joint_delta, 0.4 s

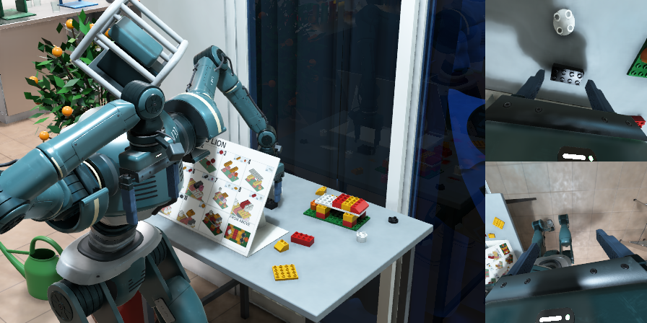R joints 130 54 -84 123 -48 107 -104, 279 -198 436, 0 0 -100, 1 -100 0, 110. L joints 54 125 -116 104 104 -33 47, 40 601 42, 0 0 -100, 99 -15 0, 79. Torso joints 378. Base. Camera 1009 -970 988, -51 76 -41, 83 55 -3

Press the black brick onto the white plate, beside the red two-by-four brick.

R499501499502499499500500 L525464455474488527513500 T501
